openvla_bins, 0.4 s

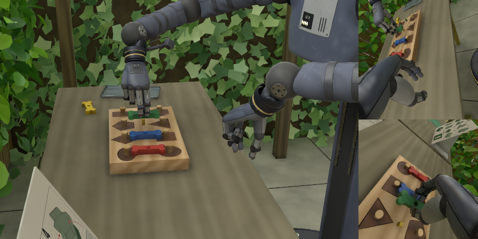R -101 -24 1289, 1 93 36, 11 36 -93, 16, tips 15 31 124, 24 62 125, 6 63 125, -10 42 56, -22 42 50. L 150 67 1045, 0 92 40, 61 32 -73, 30, tips 14 -25 125, 24 -69 126, 7 -69 125, -10 -40 66, -21 -39 59. Base. Camera 594, 1 -92 -40

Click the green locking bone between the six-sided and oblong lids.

119 103 192 128 126 127 4 128 128 128 128 128 128 128 128 128 128 128 128 128 128 128 128 128 128 128 128 128 77 128 128 128 128 128 128 128 128 128 128 128 128 128 128 128 128 128 128
